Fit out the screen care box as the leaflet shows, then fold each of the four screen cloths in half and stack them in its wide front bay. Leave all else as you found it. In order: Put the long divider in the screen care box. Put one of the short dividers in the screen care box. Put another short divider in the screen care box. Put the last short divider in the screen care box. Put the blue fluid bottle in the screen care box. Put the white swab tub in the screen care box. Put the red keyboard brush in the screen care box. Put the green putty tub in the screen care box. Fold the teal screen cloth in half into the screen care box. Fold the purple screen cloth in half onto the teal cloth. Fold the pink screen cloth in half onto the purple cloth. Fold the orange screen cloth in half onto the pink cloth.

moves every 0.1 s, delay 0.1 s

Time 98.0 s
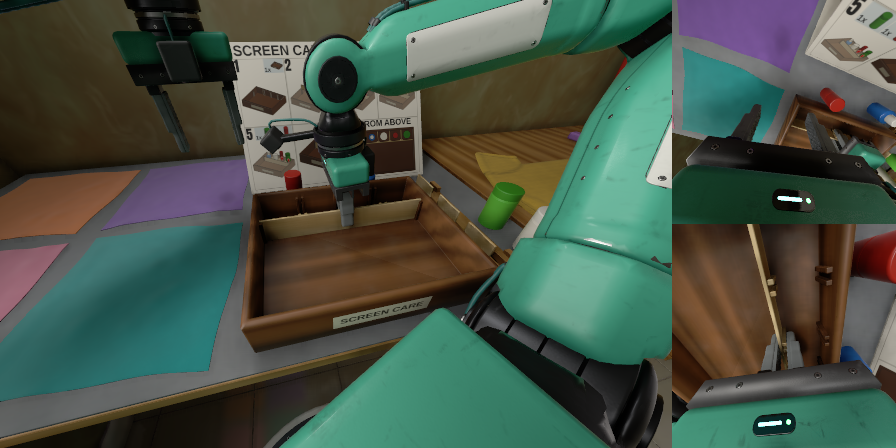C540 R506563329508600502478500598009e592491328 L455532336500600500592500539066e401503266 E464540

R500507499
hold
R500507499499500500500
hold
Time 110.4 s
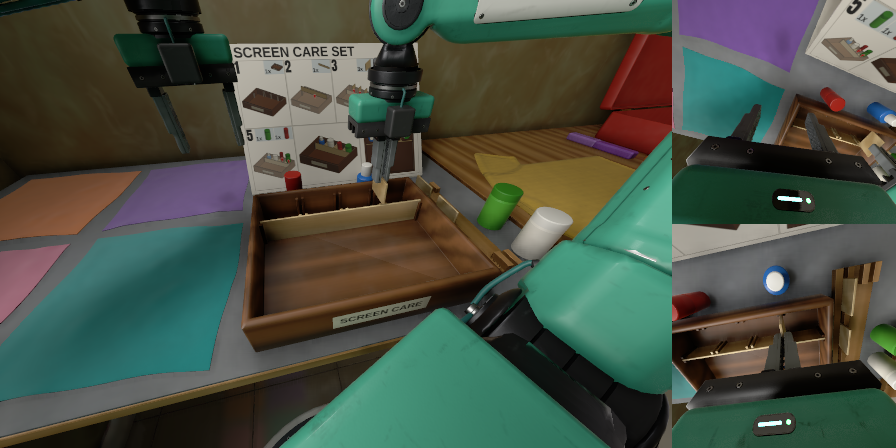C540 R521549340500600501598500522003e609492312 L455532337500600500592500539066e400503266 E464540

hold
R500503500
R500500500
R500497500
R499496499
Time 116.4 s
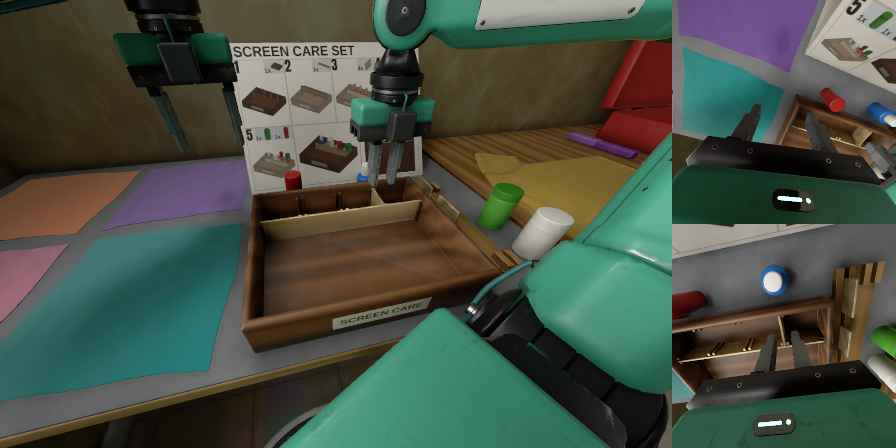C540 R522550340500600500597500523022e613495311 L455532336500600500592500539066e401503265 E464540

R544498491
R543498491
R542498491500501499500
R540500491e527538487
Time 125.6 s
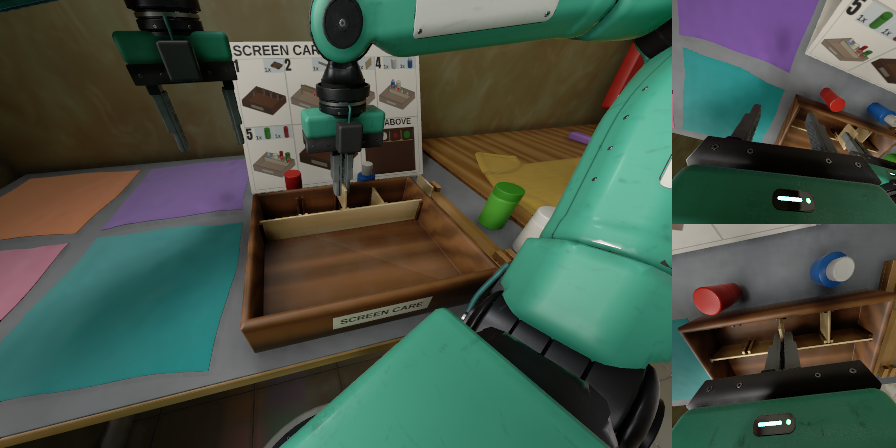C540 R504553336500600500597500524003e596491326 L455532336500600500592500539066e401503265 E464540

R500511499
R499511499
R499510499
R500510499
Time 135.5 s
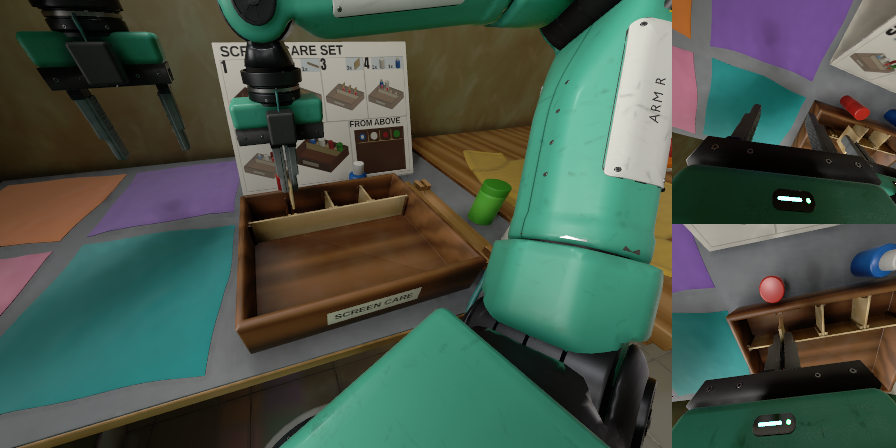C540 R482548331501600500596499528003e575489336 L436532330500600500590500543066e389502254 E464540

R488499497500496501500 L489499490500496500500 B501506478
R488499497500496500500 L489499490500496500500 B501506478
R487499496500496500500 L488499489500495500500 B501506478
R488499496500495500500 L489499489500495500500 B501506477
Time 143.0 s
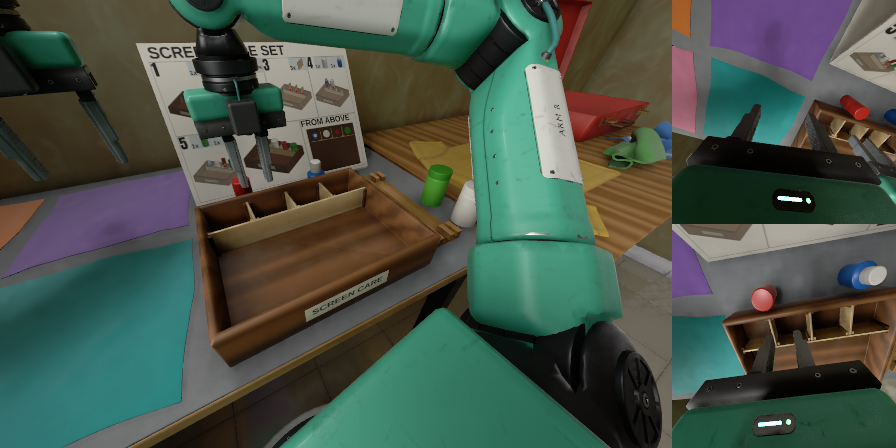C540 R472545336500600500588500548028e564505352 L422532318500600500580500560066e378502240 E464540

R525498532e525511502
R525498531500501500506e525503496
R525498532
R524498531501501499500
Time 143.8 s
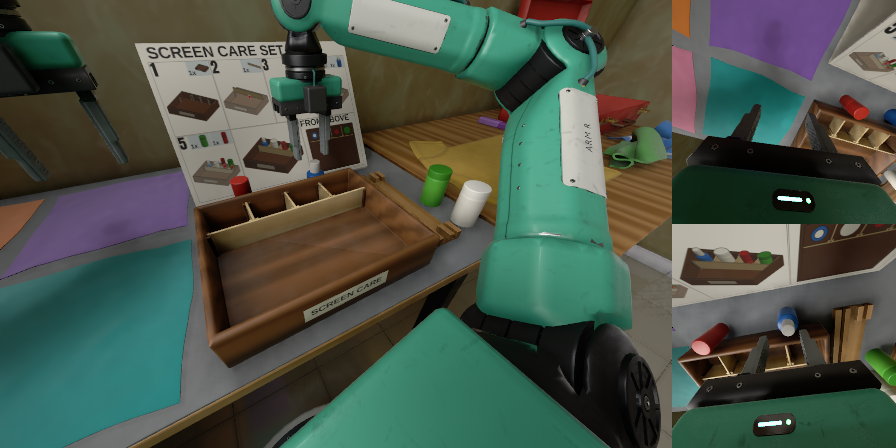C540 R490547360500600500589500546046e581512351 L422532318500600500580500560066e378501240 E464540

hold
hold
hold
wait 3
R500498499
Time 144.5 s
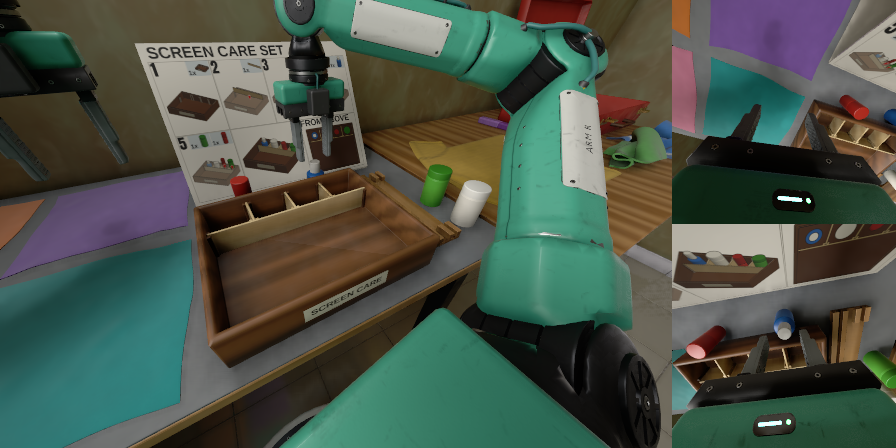C540 R491547361500600500589500546046e581512352 L422532318500600500580500560066e378501240 E464540

hold
hold
hold
R500507500
R499515501500500500497
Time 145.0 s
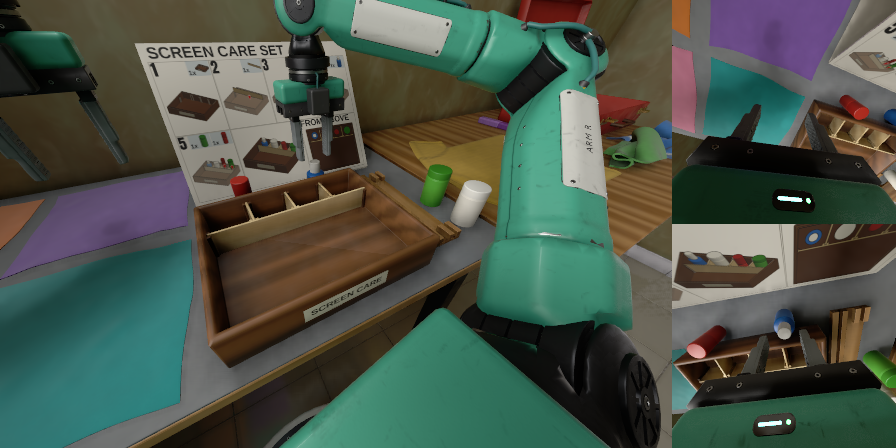C540 R491547361500600500589500546046e581512352 L422532318500600500580500560066e378501240 E464540

R500519501
R500517501e502499499
R500510500e501496497
hold
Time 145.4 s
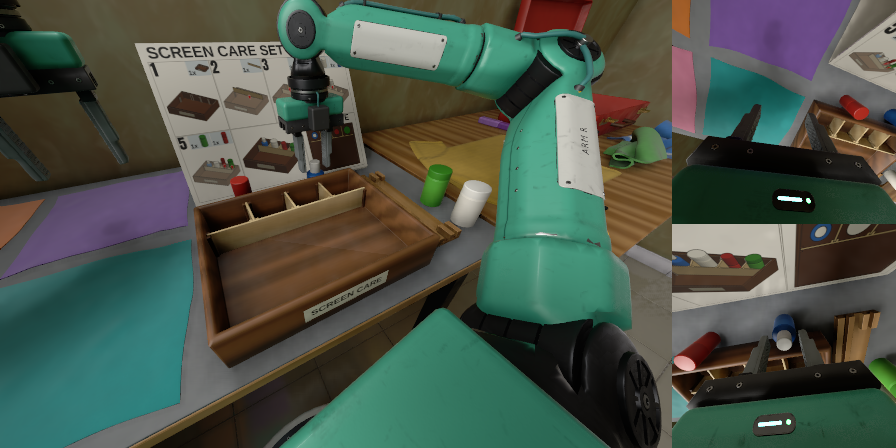C540 R490555362500600500589500546043e582512351 L422532318500600500580500560066e378502240 E464540

R500499499
R500499499500500500492
hold
R500499499500500500492
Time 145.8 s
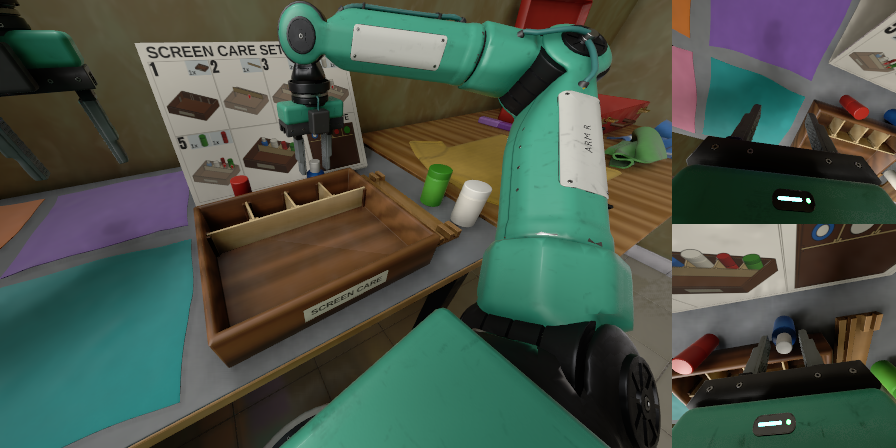C540 R490555362500600500589500546035e582512351 L422532318500600500580500560066e378501240 E464540

hold
R500499499500500500492
hold
R500499499500500500492
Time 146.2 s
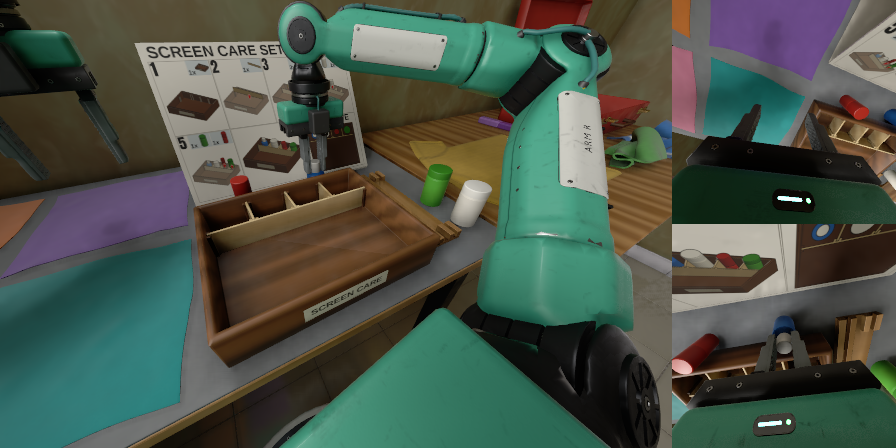C540 R490555362500600500589500546021e582512351 L422532318500600500580500560066e378501240 E464540

hold
hold
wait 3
R500488499
R500477499
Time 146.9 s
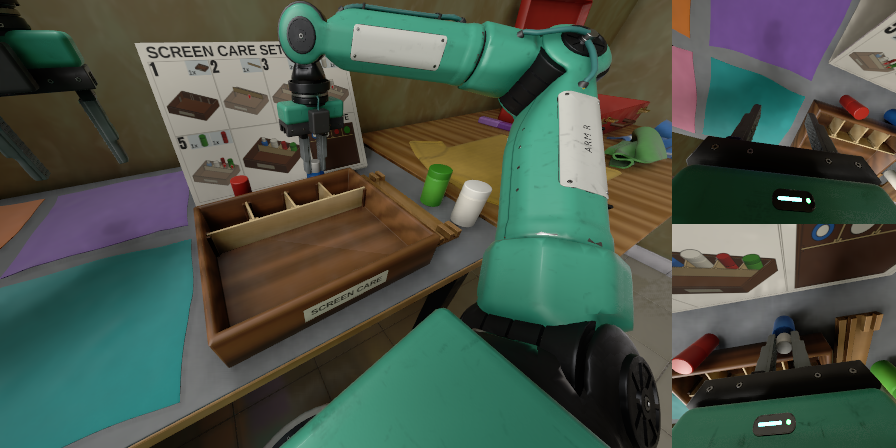C540 R490555362500600500589500546021e582511351 L422532318500600500580500560066e378501240 E464540

R499471498
R499471497
R500471497e494491497
R499472495e494492497
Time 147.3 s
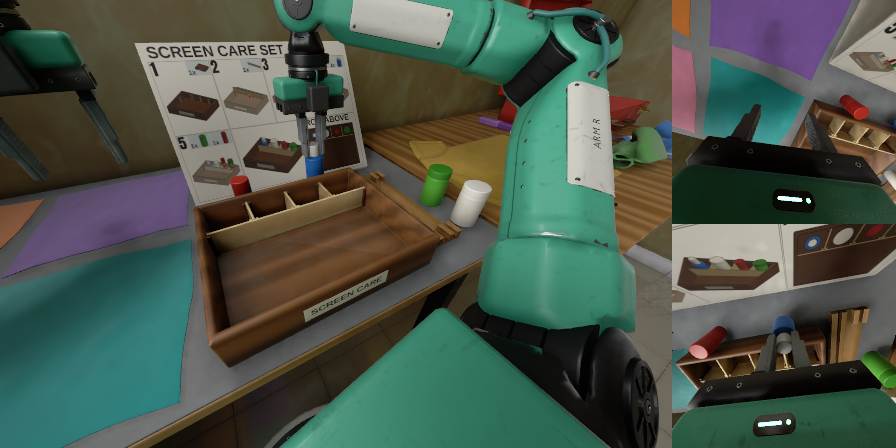C540 R490545361500600500589500546021e581508349 L422532318500600500580500560066e378501240 E464540

R495483482e493491496
R490492467e492489495
R488496459e491488495
R487497460e489488495
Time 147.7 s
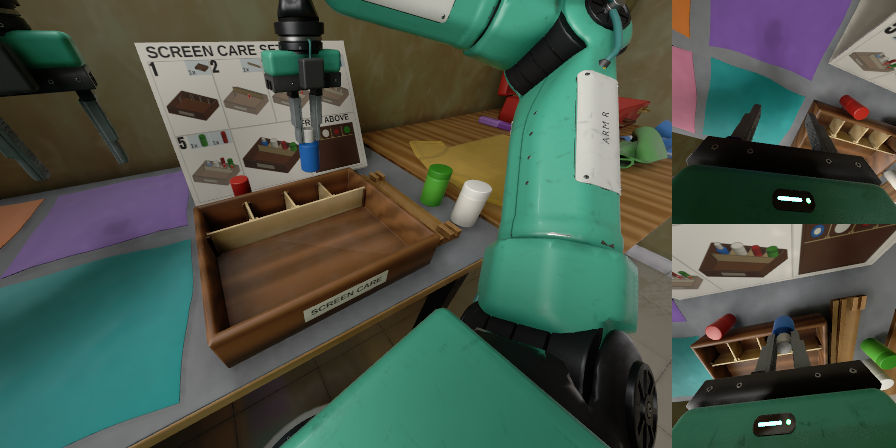C540 R487537352500600500589500546021e577502346 L422532318500600500580500560066e378501240 E464540

R481500465e483488497
R475502471e476488498
R472503473e473489498
R474503475e474490497
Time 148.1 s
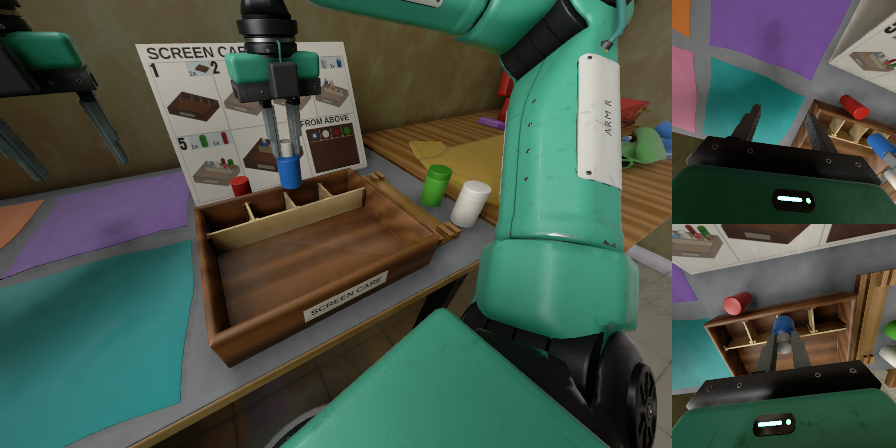C540 R478538338500600500589500546021e568497345 L422532318500600500580500560066e378502240 E464540

R485502484e484494498
R495500494e494498500
Re499501502
hold
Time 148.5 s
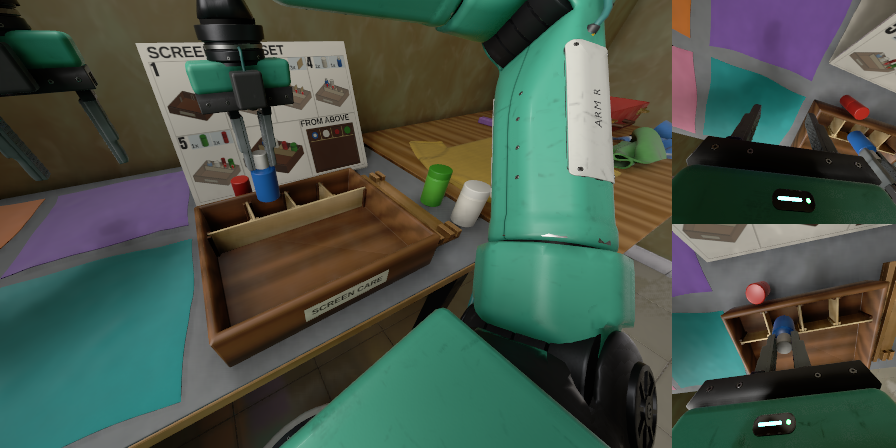C540 R473538333500600500589500546021e564495344 L422532318500600500580500560066e378501240 E464540

B500501500
B501510500
B503524500
B505536500
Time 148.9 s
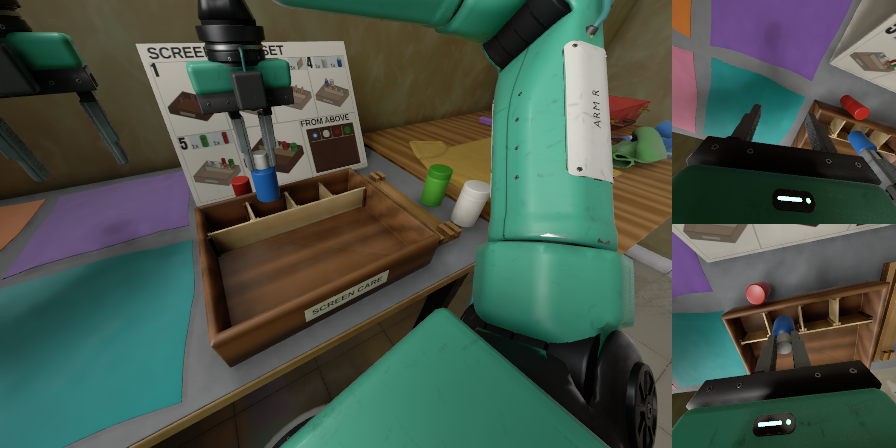C541 R473539333500600499589501546021e561495343 L422532318500600499580501560066e375501238 E464540

B506540500
B504533500
R503499500 B502518500
hold
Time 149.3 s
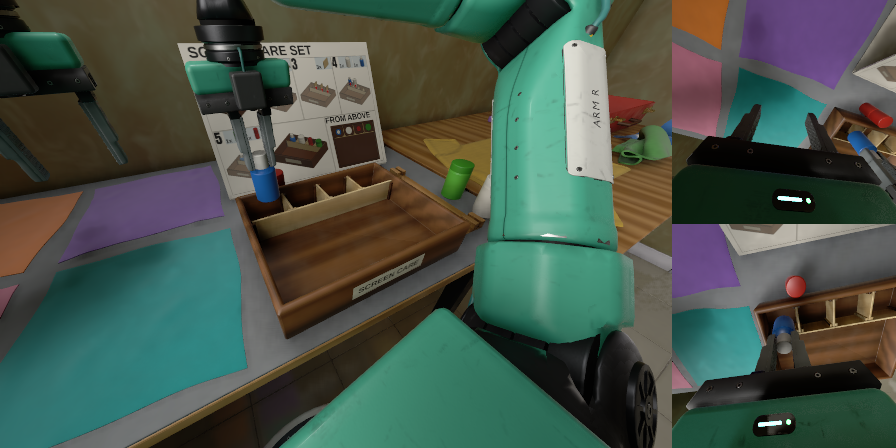C540 R473539333501600500589499546021e565495345 L422532318501600500580499560066e379502240 E465540

hold
hold
hold
hold
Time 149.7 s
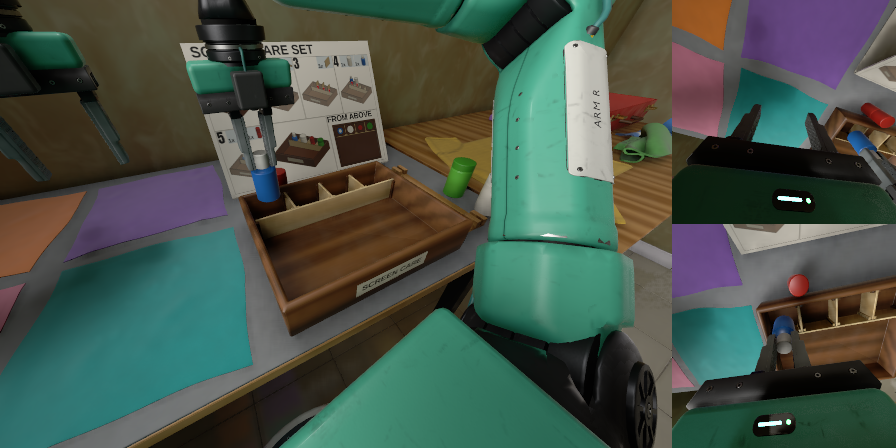C540 R473539333500600500589500546021e564495344 L422532318500600500580500560066e378502240 E464540

hold
hold
R501510499
R502520498
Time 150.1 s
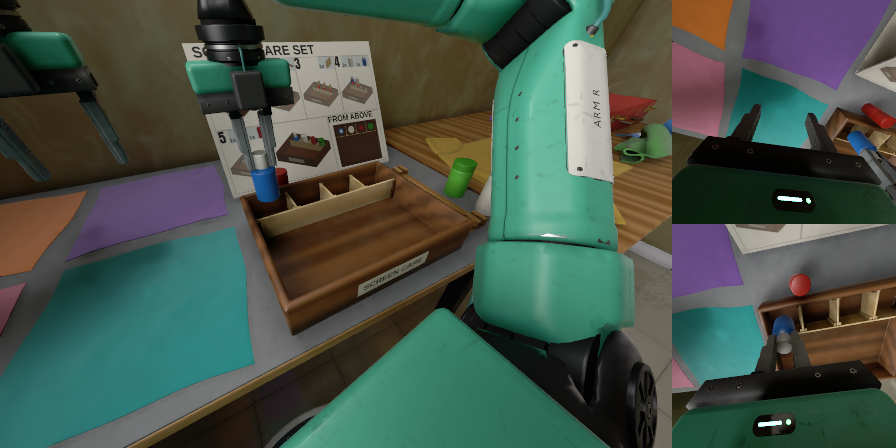C540 R473539333500600500589500546021e564495345 L422532318500600500580500560066e378502240 E464540

R502525498
R502523499
R501518499e499508507
R501512498
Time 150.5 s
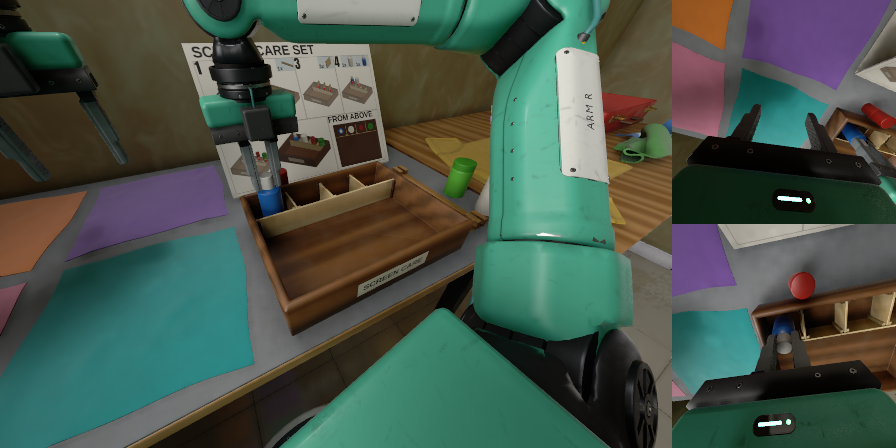C540 R474550332500600500589500546021e565498347 L422532318500600500580500560066e378502240 E464540

R501509499
R500508499
R500505499
hold
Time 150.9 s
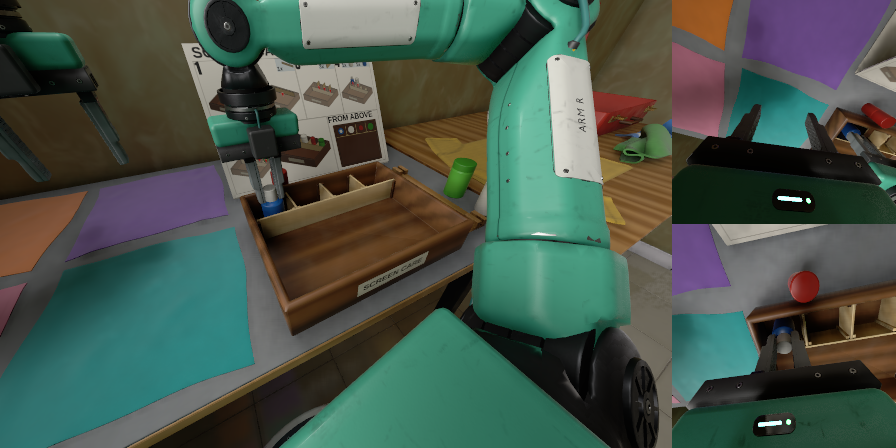C540 R474554332500600500589500546021e565499348 L422532318500600500580500560066e378502240 E464540

hold
R500502499500500500521
hold
hold
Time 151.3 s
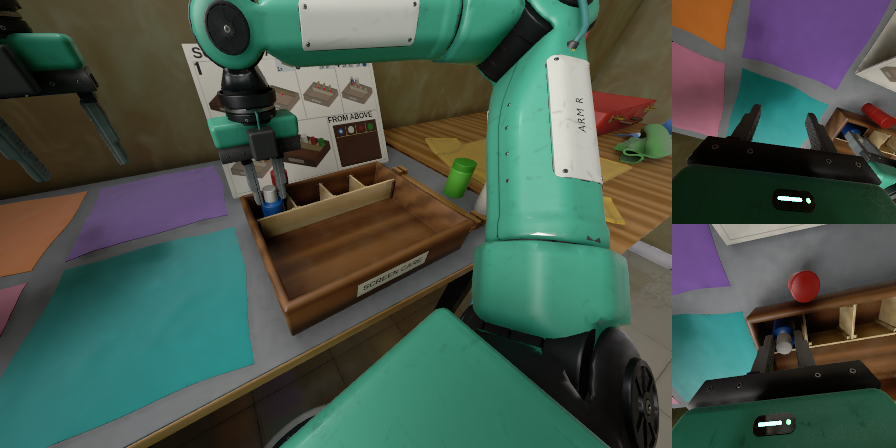C540 R474554332500600500589500546042e565499348 L422532318500600500580500560066e378502240 E464540

hold
hold
hold
R500496499
R501482499
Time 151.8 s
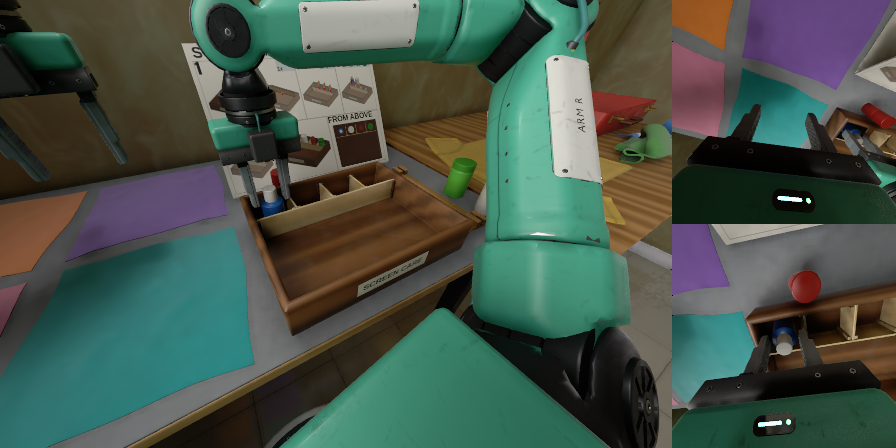C540 R474554332500600500589500546042e565499348 L422532318500600500580500560066e378502240 E464540

R501469499
R501476499e499496497
R501491499
R500499500
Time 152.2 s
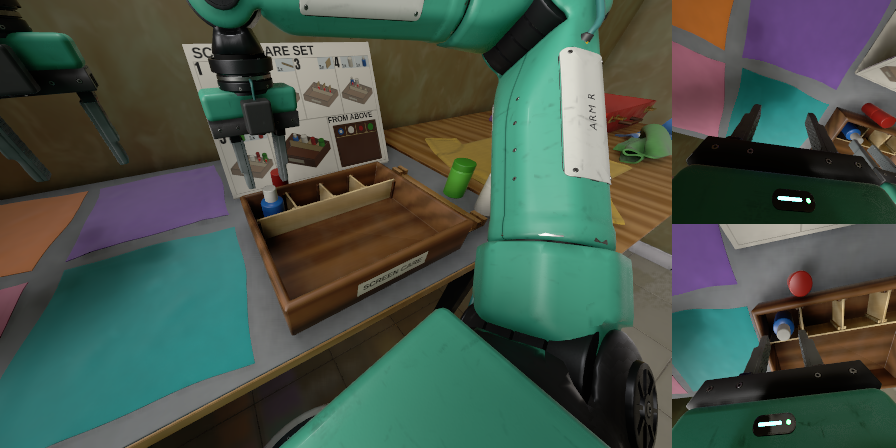C540 R474545332500600500589500546042e566497346 L422532318500600500580500560066e378502240 E464540

hold
R504499499500500500503
R522499502
R541498506500500500504
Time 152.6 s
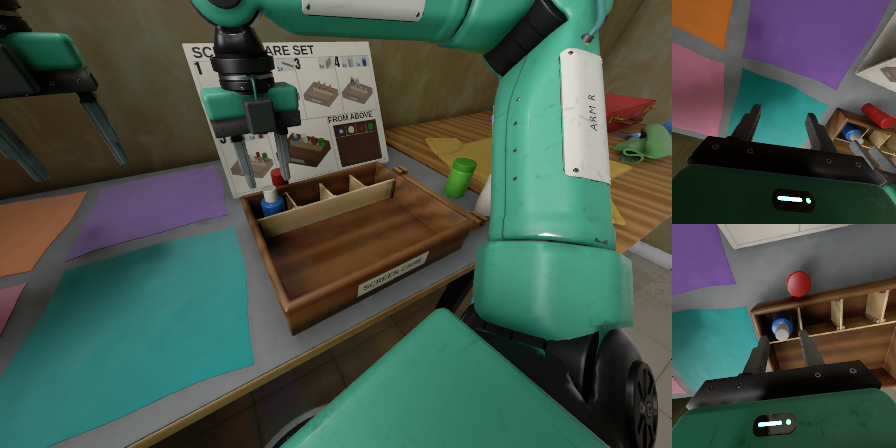C540 R478545333500600500589500546045e570498346 L422532318500600500580500560066e378502240 E464540

R550497507e546519499
R551497506500500500504e547523499
R550498506e545525497
R551498506500500499503e544526494
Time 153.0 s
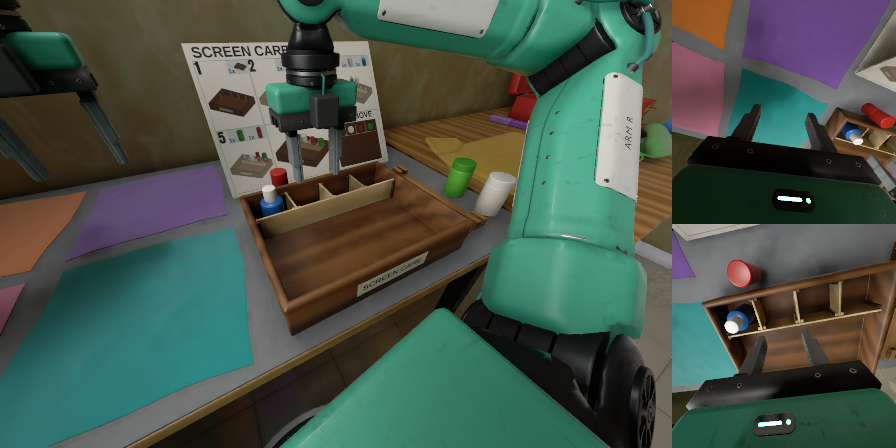C540 R497545336500600500589501546052e585504345 L422532318500600500580500560066e378502240 E464540

R551498506e542529493
R551497506500500499503e540531492
R551497506e538533491
R548497505501500499504e533533491
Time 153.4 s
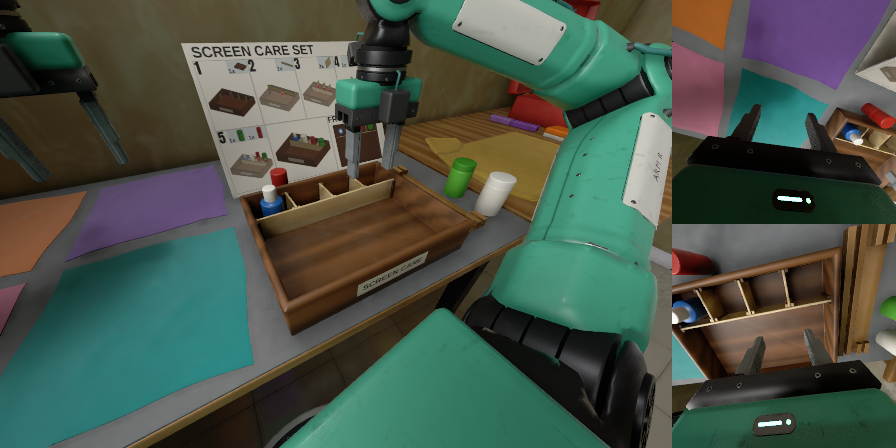C540 R521544339500600499589501546058e608521341 L422532318500600500580500560066e378502240 E464540

R539498504
R529498503
R524498503500500499500e516511489
R523498502500500500503e519504482
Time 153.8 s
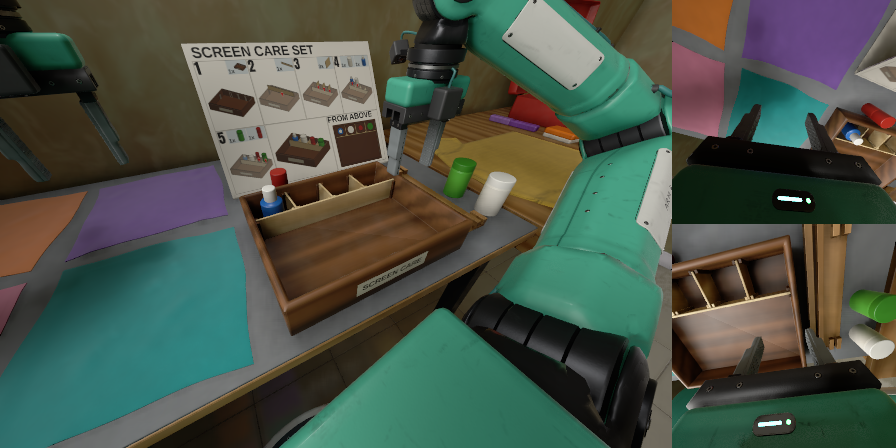C540 R536544341500600500589500547062e618531336 L422532318500600500580500560066e378502240 E464540

R523498502e520499477
R523498502500500499500e518497477
R523497502e517496476
R522497502e516496476
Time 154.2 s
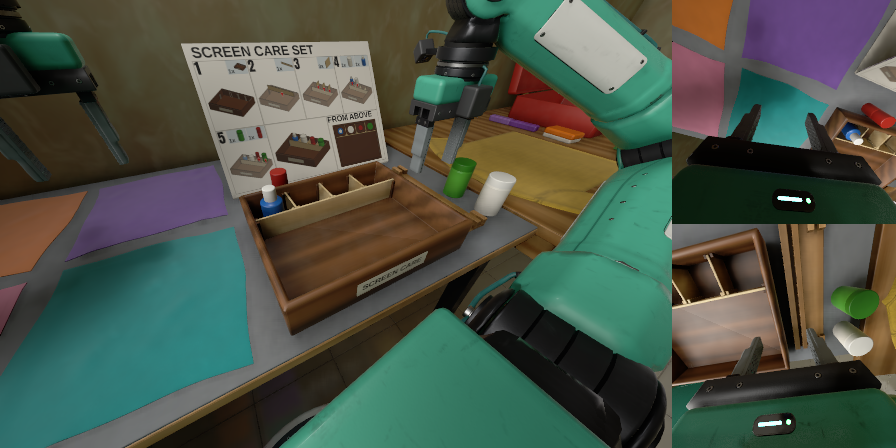C540 R546543342500600500589500547065e626531326 L422532318500600500580500560066e378502240 E464540

R524498502501500500503e516496473
R526498503e517496470
R528498503e515496470
R530498503500500499503e515497469
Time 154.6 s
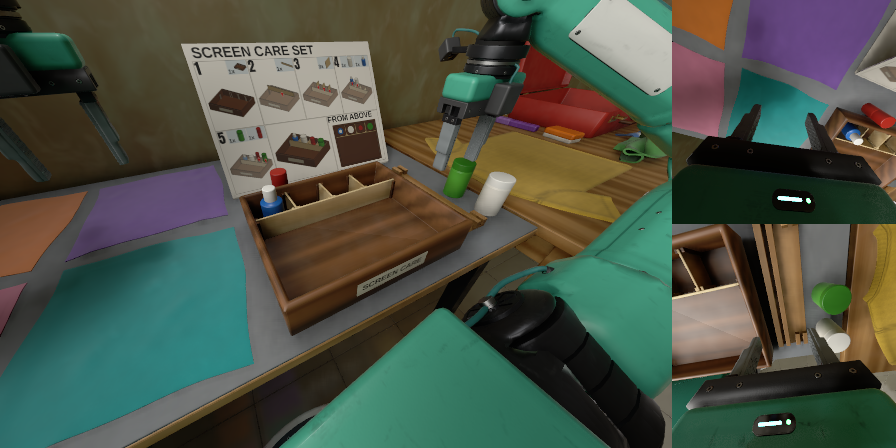C540 R555543344499600500588501547068e632530317 L422532318500600500580500560066e378502240 E464540

R537497504e516497463
R543498505e516495456
R537502502e513493457
R524507498e507491466
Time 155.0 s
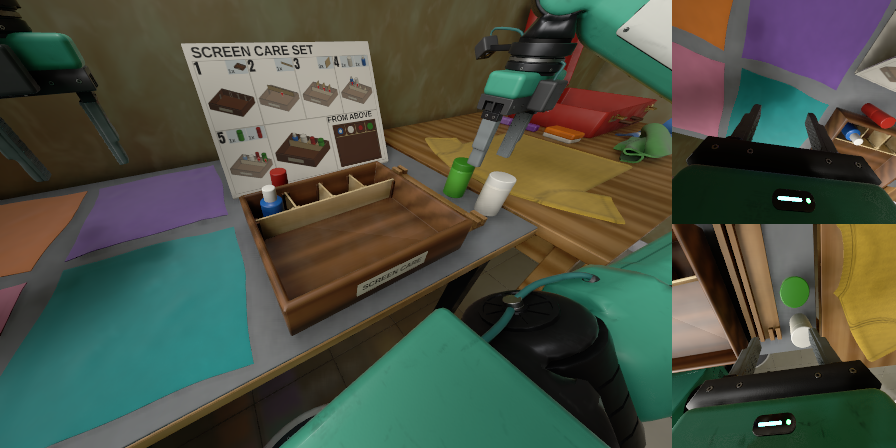C540 R573543346499600500588501547071e640529297 L422532318500600500580500560066e377502240 E464540

R517510497e504490470
R515510497e502490472
R510506498e501493482
hold
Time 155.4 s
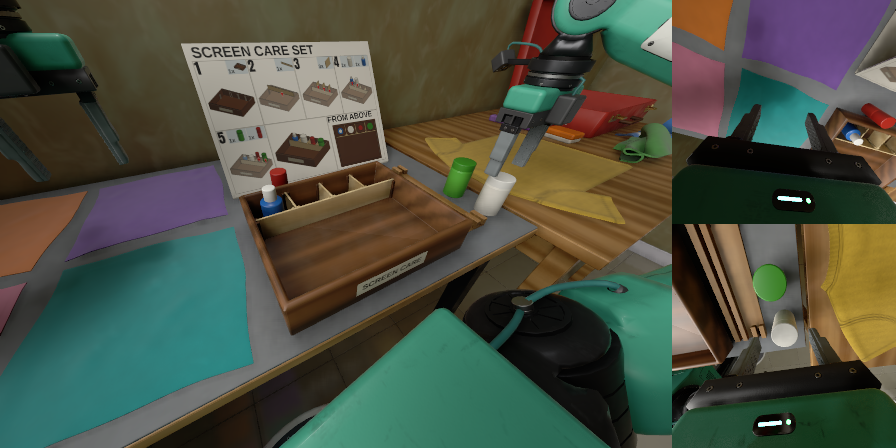C540 R579547345500600500588500547071e642525285 L422532318500600500580500560066e378502240 E464540

R500499499
hold
R500500498500500500497
R499507498e499495494
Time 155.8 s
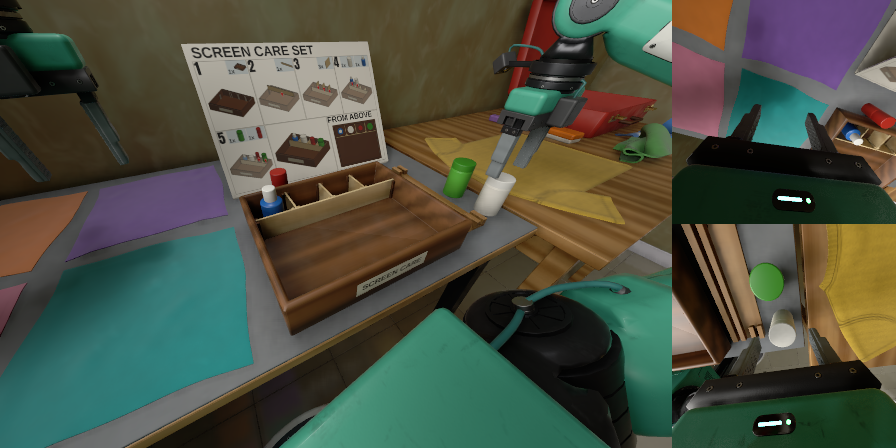C540 R579548345500600500588500547068e642525285 L422532318500600500580500560066e378502240 E464540

R499516499500500500496e497488486
R498521499e496485484
R499521498e496487486
R499513498e497491491
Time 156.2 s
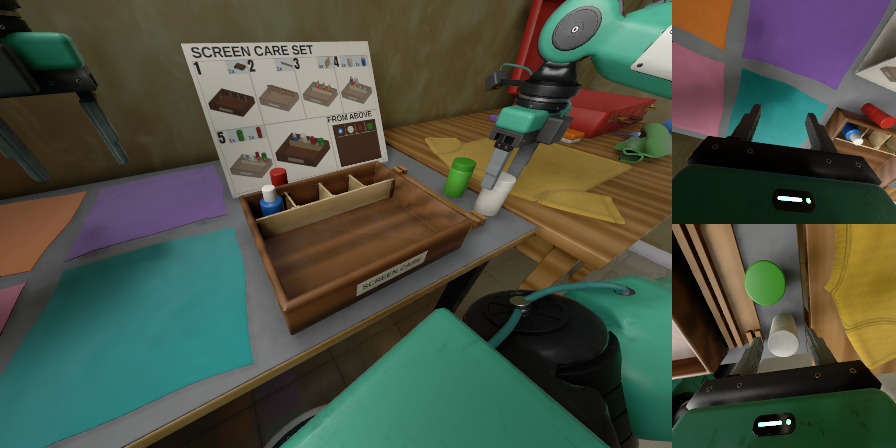C540 R579556345500600500588500547064e640520279 L422532318500600500580500560066e378502240 E464540

hold
hold
R500499499500500500492
R500499499
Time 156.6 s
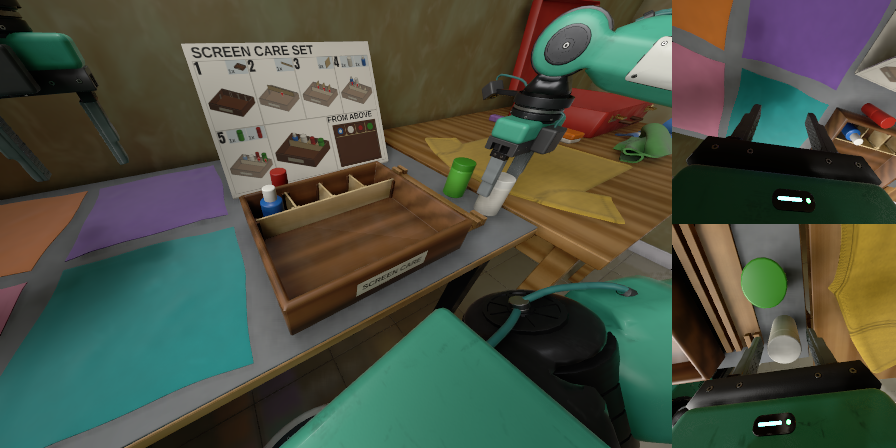C540 R579557345500600500588500547056e640519278 L422532318500600500580500560066e378502240 E464540

R500499499501500500492
hold
R500499499500500500492
hold
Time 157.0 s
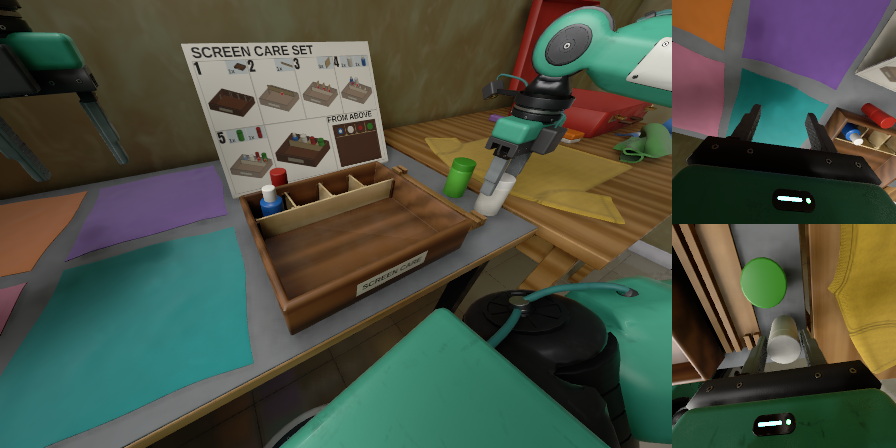C540 R579557345500600500589500547043e640519278 L422532318500600500580500560066e378502240 E464540

R500499499500500500492
hold
hold
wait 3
R500487499
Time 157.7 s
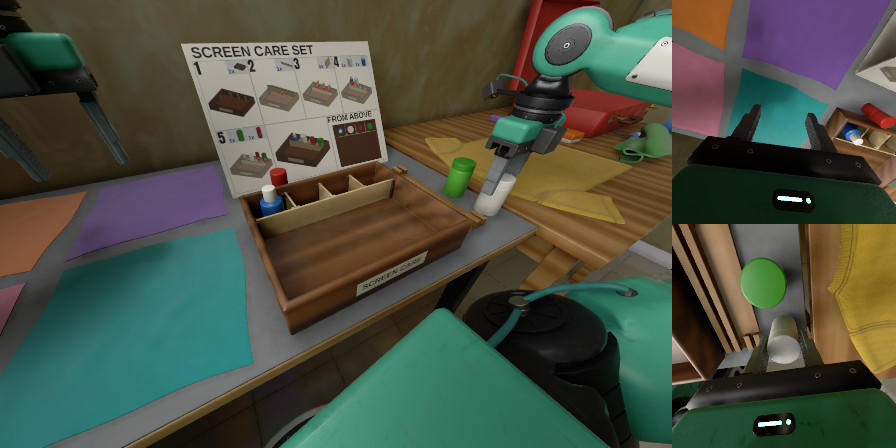C540 R579557345500600500588500547042e640519278 L422532318500600500580500560066e378502240 E464540

R499473499
R496459498
R490454498
R475468497
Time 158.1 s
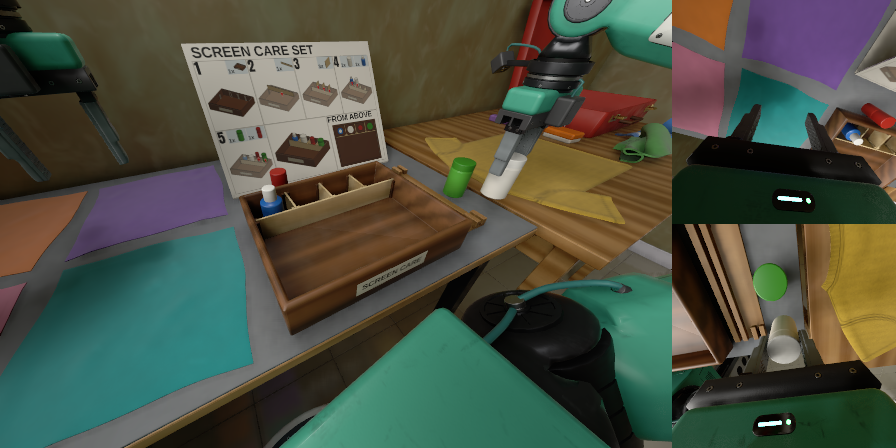C540 R577542345500600500588500547042e637514280 L422532318500600500580500560066e378502240 E464540

R460487496
R453498496e480473518
R452499496
R452499496
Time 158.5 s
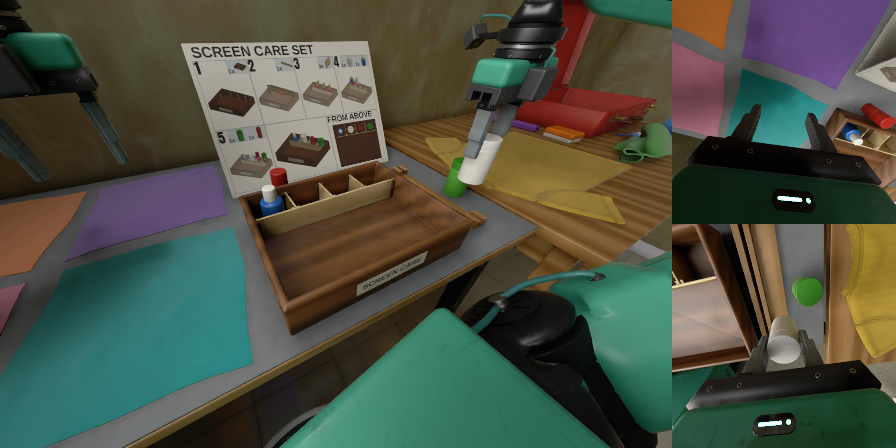C540 R558539344501600500589499547042e629502287 L422532318500600500580500560066e378502240 E464540

R451500496e476478525
R451500496e477484531
R452500496e476488536
R452499496e474489536
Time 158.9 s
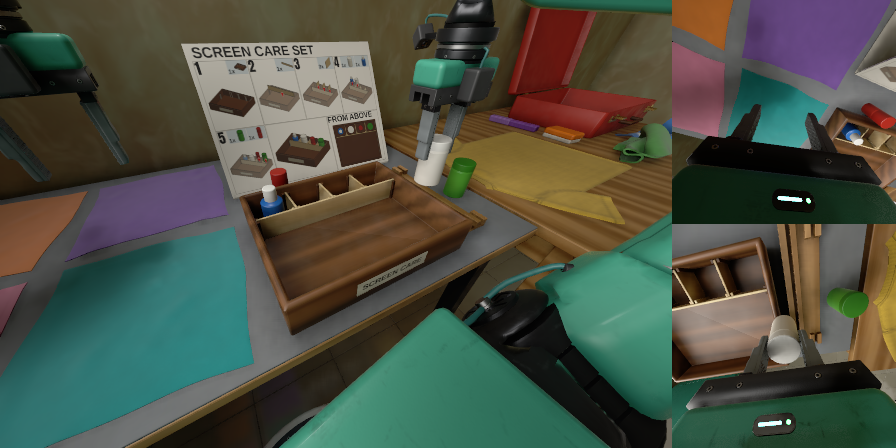C540 R538539343501600500588499547042e618494299 L422532318500600500580500560066e378502240 E464540

R452499496e471492538
R451499496e468491535
R451499497e465491534
R452499497e464495536
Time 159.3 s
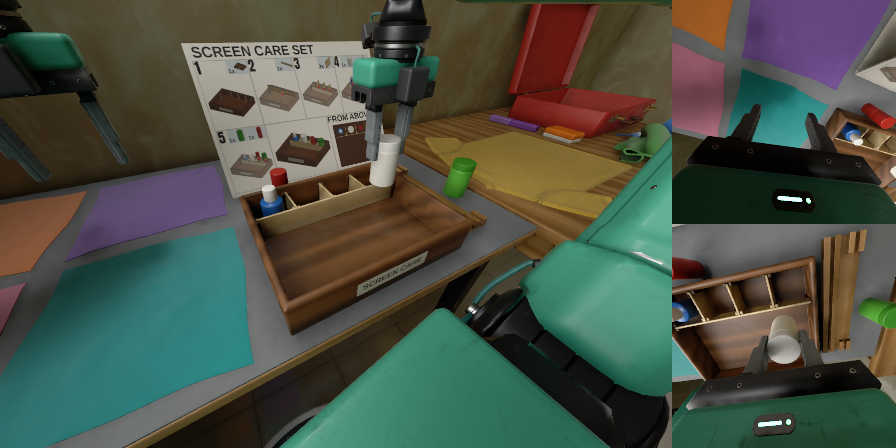C540 R517538342501600500588499547042e605489314 L422532318500600500580500560066e378502240 E464540

R452500496e463499537
R452499496e460501536
R454500497e460503534
R467503498e471504525
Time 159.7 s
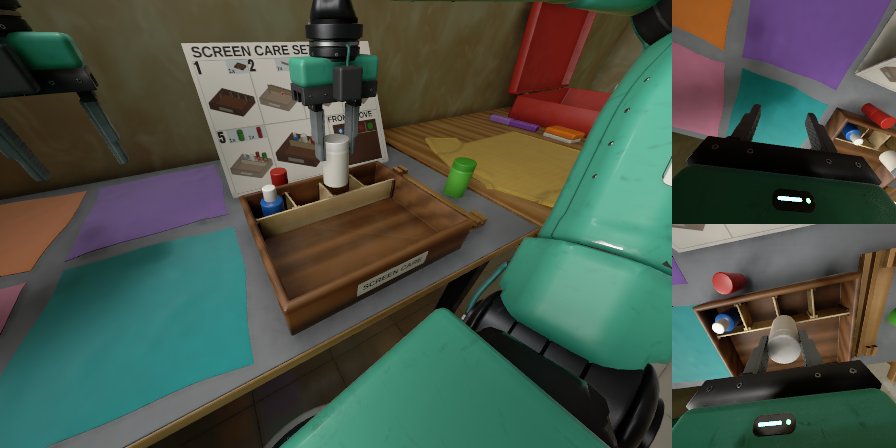C540 R497538341501600500588499547042e588489328 L422532318500600500580500560066e378502240 E464540

R481506498e483505516
R488507498e489505512
R490507499e490504511
R493504499e493503507
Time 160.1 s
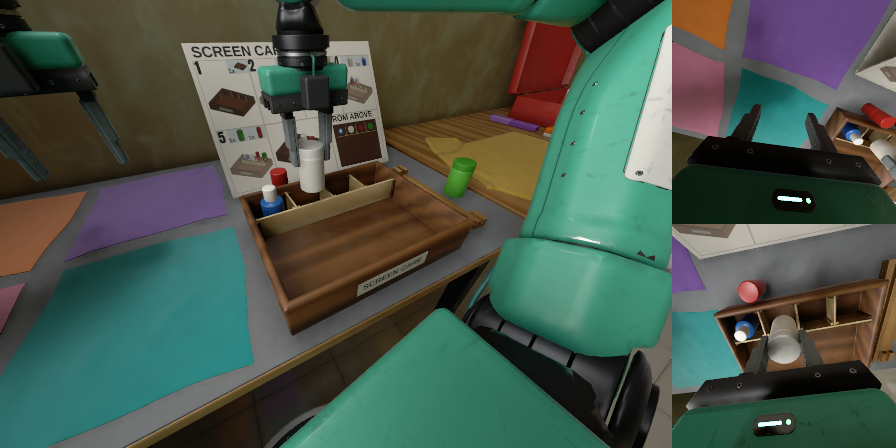C540 R490541341500600500588500547042e582491334 L422532318500600500580500560066e378502240 E464540

R498501499
hold
hold
R500508499
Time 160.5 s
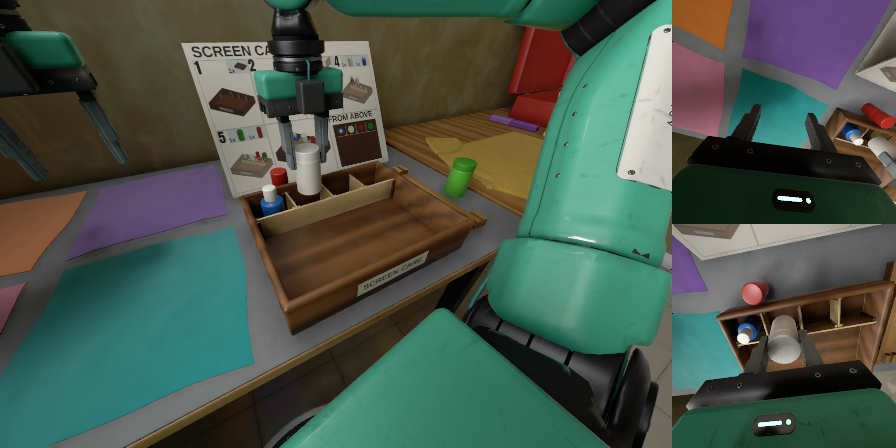C540 R489542341500600500588500547042e582491334 L422532318500600500580500560066e378502240 E464540

R499517499
R499521499
R500520499
R500516499
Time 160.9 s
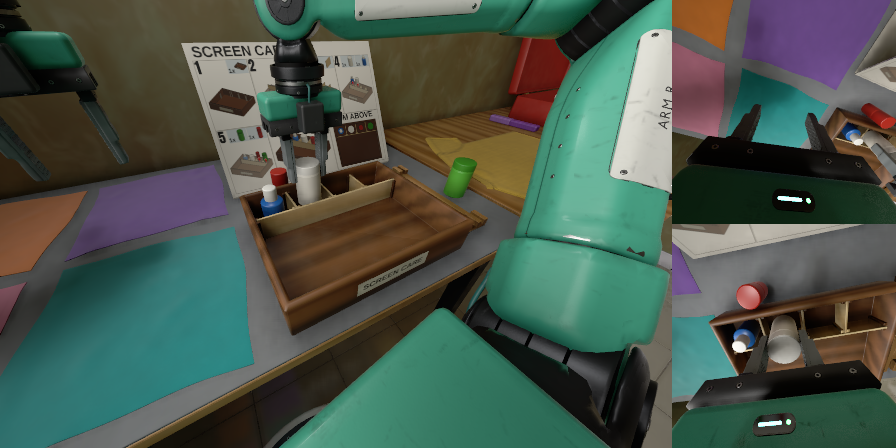C540 R489550341500600500588500547042e582492336 L422532318500600500580500560066e378502240 E464540

R500512499
R500510499
R500509499
R501506499
